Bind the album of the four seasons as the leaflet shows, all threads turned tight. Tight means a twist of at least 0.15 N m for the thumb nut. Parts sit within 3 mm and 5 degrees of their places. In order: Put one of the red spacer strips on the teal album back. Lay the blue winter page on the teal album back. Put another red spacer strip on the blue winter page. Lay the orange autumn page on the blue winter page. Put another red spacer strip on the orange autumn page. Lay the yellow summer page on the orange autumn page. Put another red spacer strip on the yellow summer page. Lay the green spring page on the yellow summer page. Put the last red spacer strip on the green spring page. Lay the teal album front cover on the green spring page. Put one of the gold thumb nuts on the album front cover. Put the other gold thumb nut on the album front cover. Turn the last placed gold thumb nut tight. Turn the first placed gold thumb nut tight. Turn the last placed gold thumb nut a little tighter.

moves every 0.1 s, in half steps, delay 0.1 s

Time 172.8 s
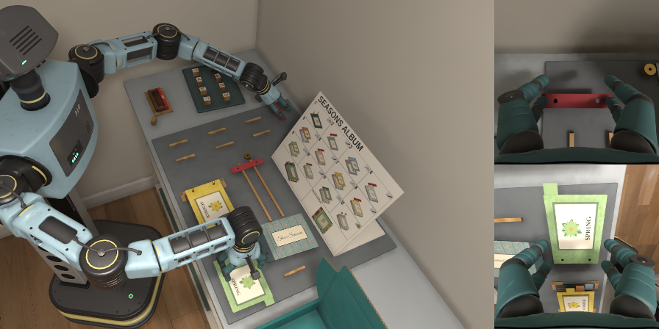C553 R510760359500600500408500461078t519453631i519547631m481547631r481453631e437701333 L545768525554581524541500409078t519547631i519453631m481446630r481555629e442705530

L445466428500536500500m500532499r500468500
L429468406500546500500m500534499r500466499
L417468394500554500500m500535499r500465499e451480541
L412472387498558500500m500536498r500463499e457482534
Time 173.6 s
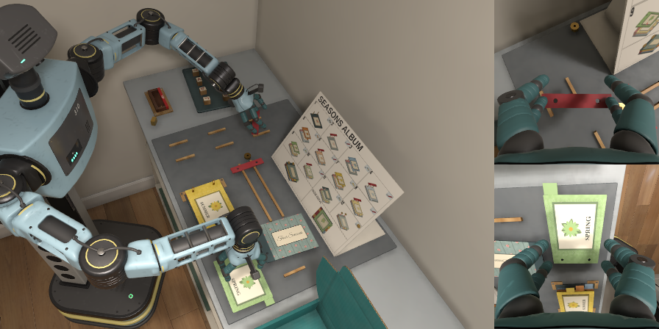C553 R510760359500600500408500461078t519453631i519547631m481547631r481453631e437700333 L522758495559580494490500401078t519547631i519453631m481446630r481555630e428700542

L411490382498560502500m500543496r500457496
L412494381498560502500m500545496r500455496
L412496381498560502500m500546495r500454495
L412500381498560502500m500547495r500453495
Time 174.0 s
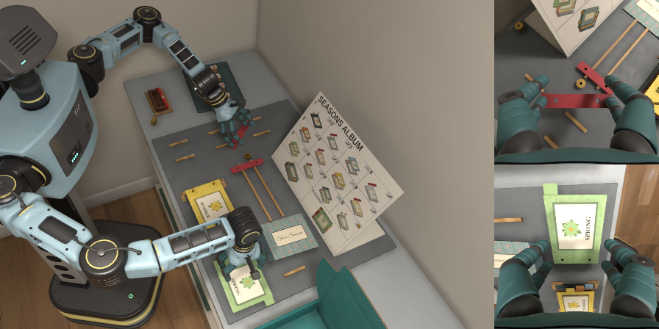C553 R510760359500600500408500461078t519453631i519547631m481547631r481453631e437701333 L507756474553581474456500410078t519547631i519453631m481445630r481554630e426700544

L412504381498560502500m500548494r500451494
L412508381498560502500m500549494
L413512383498560500500e543508470
L421516393498554500500
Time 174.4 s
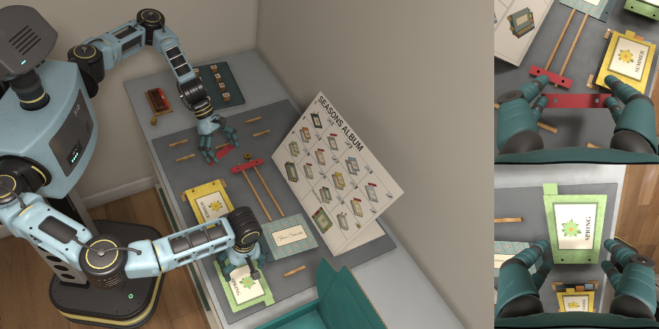C553 R510760359500600500408500461078t519453631i519547631m481547631r481453631e437701333 L492757453540581457427499431078t519547631i519453631m481445630r481554630e430701541

L432518409498546500500
L453526438500532502500
L472532464500520502500
L487524485
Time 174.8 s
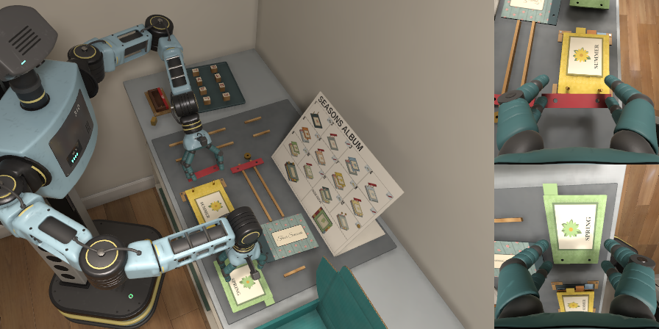C553 R510760358500600500408500461078t519453631i519547631m481547631r481453631e437701333 L480760436527580447411500454078t519547631i519453631m481446630r481554630e437703536

hold
L496502499
hold
hold
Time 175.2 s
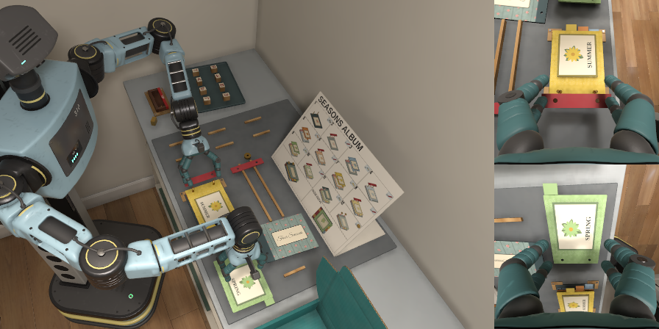C553 R510760358500600500408500461078t519453631i519547631m481547631r481453631e437701333 L478763435524580446409499458078t519547631i519453631m481446630r481554630e438704535

hold
hold
hold
L500500502
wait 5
